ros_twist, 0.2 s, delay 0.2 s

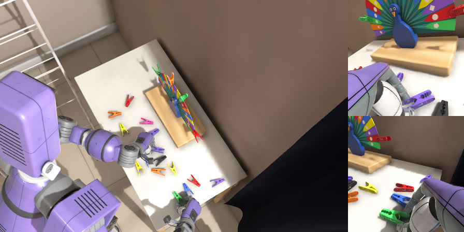R 364 -331 18, 5 50 -87, 99 -10 0, 8, tips 16 32 124, 16 64 125, 6 45 62, -10 43 55. L 446 -79 14, 14 -22 -97, -85 -53 0, 5, tips 15 -31 124, 17 -58 125, 7 -44 66, -10 -41 58. Base. Camera 163 -423 1462, 29 24 -93, 68 -73 3

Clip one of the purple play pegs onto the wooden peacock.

right_twist: {linear: {x: 0.066, y: 0.025, z: 0.100}, angular: {x: 0.04, y: -0.01, z: -0.11}}
right_gripper: {position: 0.000}
right_thumb: {thumb_x: 0.000, thumb_y: 0.000, thumb_z: 0.000}
right_index: {index_x: 0.000, index_y: 0.000, index_z: 0.000}
right_middle: {middle_x: 0.000, middle_y: 0.000, middle_z: 0.000}
right_ring: {ring_x: 0.000, ring_y: 0.000, ring_z: 0.000}
left_twist: {linear: {x: 0.002, y: 0.005, z: 0.067}, angular: {x: 0.00, y: 0.00, z: -0.02}}
left_gripper: {position: 0.000}
left_thumb: {thumb_x: -0.002, thumb_y: 0.009, thumb_z: 0.005}
left_index: {index_x: -0.003, index_y: -0.011, index_z: 0.006}
left_middle: {middle_x: 0.000, middle_y: -0.005, middle_z: -0.004}
left_ring: {ring_x: 0.000, ring_y: -0.003, ring_z: -0.006}
cmd_vel: {linear: {x: 0.000, y: 0.000}, angular: {z: 0.00}}
